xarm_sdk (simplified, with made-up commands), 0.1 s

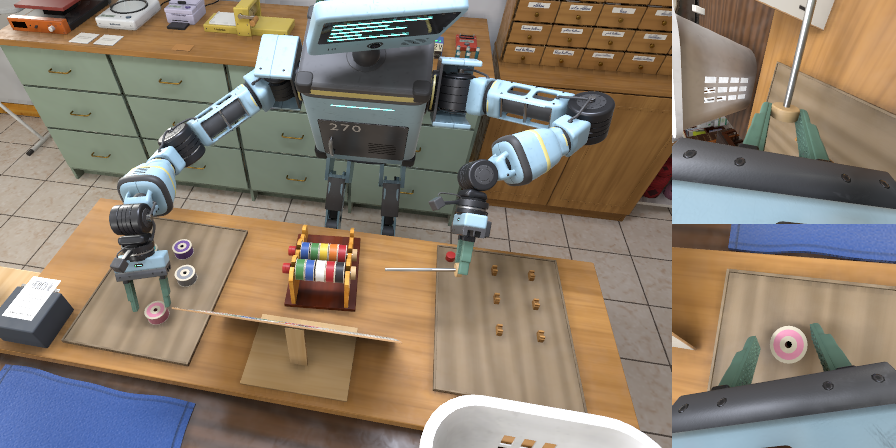R 699 -428 71, 48 16 -86, 32 -95 0, 62. L 563 275 174, 73 -6 -68, -68 -6 -73, 30. Base. Camera 1198 96 955, -68 -11 -73, -16 99 0
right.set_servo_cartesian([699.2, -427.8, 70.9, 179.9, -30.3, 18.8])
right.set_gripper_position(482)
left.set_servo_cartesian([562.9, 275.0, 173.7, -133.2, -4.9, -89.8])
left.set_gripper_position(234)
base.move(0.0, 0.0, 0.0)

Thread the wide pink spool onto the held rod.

right.set_servo_cartesian([699.5, -428.0, 70.8, 180.0, -30.3, 18.8])
left.set_servo_cartesian([570.4, 226.5, 188.2, -124.1, -4.6, -89.1])
left.set_gripper_position(1)
base.move(0.0, -0.1, 0.0)
